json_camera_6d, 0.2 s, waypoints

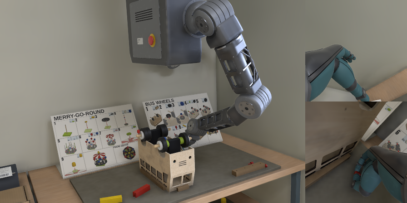R 113 300 1470, 1 99 14, -74 -9 66, 0, tips 17 36 105, 20 55 108, 6 43 67, -10 40 59. L 407 -298 1597, 6 98 19, -89 14 -44, 96, tips 15 12 123, 21 -106 124, 4 -106 125, -13 -107 122. Base. Camera 589, -6 -98 -19
{"right": {"position": [0.113, 0.300, 1.470], "rotation": [-0.668, 0.110, -0.736, -0.744, -0.087, 0.662], "gripper": 0.000, "thumb": [0.017, 0.036, 0.105], "index": [0.020, 0.055, 0.108], "middle": [0.006, 0.043, 0.067], "ring": [-0.010, 0.040, 0.059]}, "left": {"position": [0.407, -0.298, 1.597], "rotation": [0.453, 0.144, -0.880, -0.890, 0.138, -0.435], "gripper": 0.096, "thumb": [0.015, 0.012, 0.123], "index": [0.021, -0.106, 0.124], "middle": [0.004, -0.106, 0.125], "ring": [-0.013, -0.107, 0.122]}, "base": [0.000, 0.000, 0.000]}

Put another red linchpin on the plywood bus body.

{"right": {"position": [0.113, 0.301, 1.470], "rotation": [-0.668, 0.110, -0.736, -0.744, -0.086, 0.662], "gripper": 0.000, "thumb": [0.019, 0.048, 0.099], "index": [0.021, 0.043, 0.100], "middle": [0.006, 0.043, 0.063], "ring": [-0.010, 0.042, 0.057]}, "left": {"position": [0.408, -0.298, 1.597], "rotation": [0.453, 0.144, -0.880, -0.890, 0.138, -0.436], "gripper": 0.096, "thumb": [0.015, 0.012, 0.123], "index": [0.021, -0.106, 0.124], "middle": [0.004, -0.106, 0.125], "ring": [-0.013, -0.107, 0.122]}, "base": [0.000, 0.000, 0.000]}
